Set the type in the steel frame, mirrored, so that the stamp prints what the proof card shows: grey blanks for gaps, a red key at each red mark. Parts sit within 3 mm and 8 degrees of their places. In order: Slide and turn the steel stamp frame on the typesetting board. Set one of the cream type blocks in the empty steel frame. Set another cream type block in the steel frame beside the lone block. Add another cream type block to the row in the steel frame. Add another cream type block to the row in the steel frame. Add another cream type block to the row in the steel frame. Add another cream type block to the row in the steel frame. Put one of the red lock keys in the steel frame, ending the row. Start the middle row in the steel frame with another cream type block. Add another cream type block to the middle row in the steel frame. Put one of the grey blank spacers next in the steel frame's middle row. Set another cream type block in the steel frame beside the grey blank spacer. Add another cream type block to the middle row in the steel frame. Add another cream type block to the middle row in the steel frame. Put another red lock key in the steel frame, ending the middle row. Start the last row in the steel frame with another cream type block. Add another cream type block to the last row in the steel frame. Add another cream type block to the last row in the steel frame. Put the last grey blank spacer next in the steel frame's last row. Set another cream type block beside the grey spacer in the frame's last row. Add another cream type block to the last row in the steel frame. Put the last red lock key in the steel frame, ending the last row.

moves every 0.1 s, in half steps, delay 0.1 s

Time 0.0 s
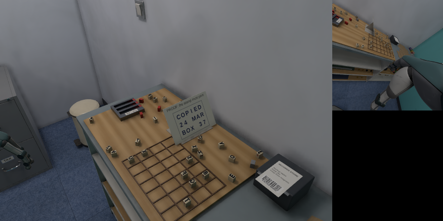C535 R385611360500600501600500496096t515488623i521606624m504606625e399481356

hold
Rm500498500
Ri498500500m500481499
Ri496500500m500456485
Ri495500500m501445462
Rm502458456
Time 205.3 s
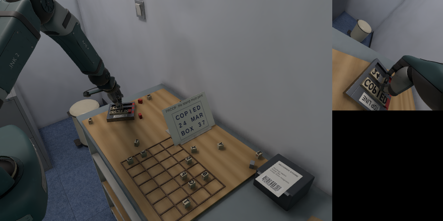C535 R437648477522598497496503600009t515529624i515561626m507544572e418523401

Rt500501500
Rt500499500i500501500m500500501
Rt500496500i500503500m500500501
Rt500495500i500504500
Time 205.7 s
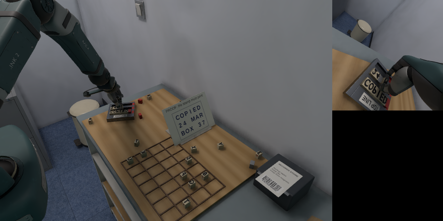C535 R437648477522598497496503600011t515528624i515563626m507544573e418523401

Rt500496500
Rt500496500
hold
Rt500495501
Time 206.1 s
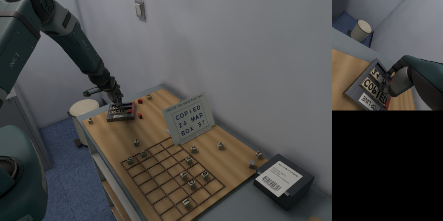C535 R437648477522598497496503600013t515527624i515565626m507544573e418523401

hold
Rt500494501
Rt500494501
Rt500493501
R500498496t500491501i500504500
R502486489m500500501
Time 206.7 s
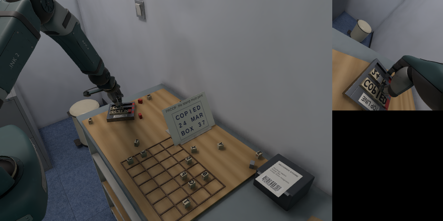C535 R437648477522598497496503600014t515526624i515566626m507544573e418523401

R504474479499504502500t500490501
R515472446501510503500t500492501
R525474414501516503500t500502500
R537478389501522506500t500506500
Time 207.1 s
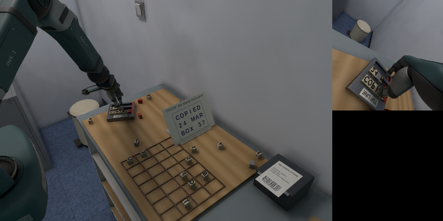C535 R440643467520598496503503600024t515518625i515569626m507544574e419515395

R542482380500526507500t500506500
R547484376499532509500
R551486376501534510500
R559486376501540510500
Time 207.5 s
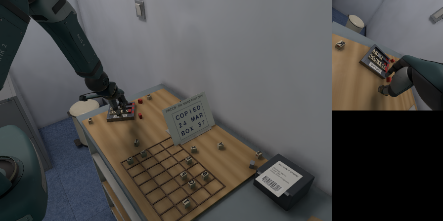C535 R447640445514599494520503598018t515524625i515569626m507544574e424505384

R565488378503544511500
R578490386504550512500
R593494397504554512500
R612498419504554512500
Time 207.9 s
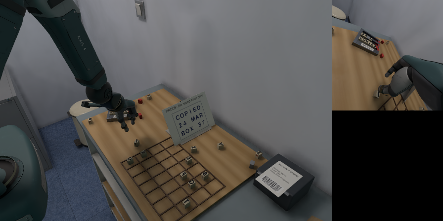C535 R460637422504600495551503586018t515524625i515569626m507544574e431500373

R627502440504552512500
R637508458505550510500
R641510470506546509500
R642512480507540507500
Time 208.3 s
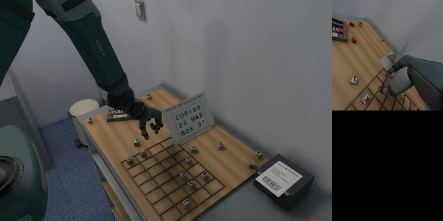C535 R484638411493600499578506562018t515524625i515569626m507544574e443504368

R640512484506536506500
R639514486506532506500
R640514488505530503500
R632514488505526503500
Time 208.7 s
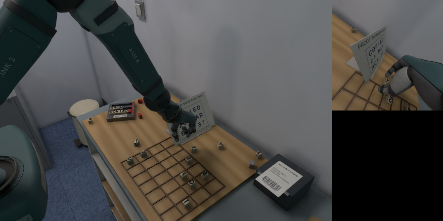C535 R511641409489599506591508541018t515524625i515569626m507544574e455513366

R621514491503522502500
R600514494504516500500
R579514498503510499500
R550512499501506498500
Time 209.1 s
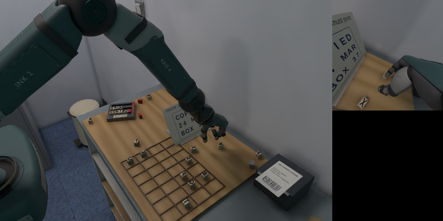C535 R534644408487599510595509528018t515524625i515569626m507544574e464523364

R527512498501504498500
R511508497
R504506498
hold
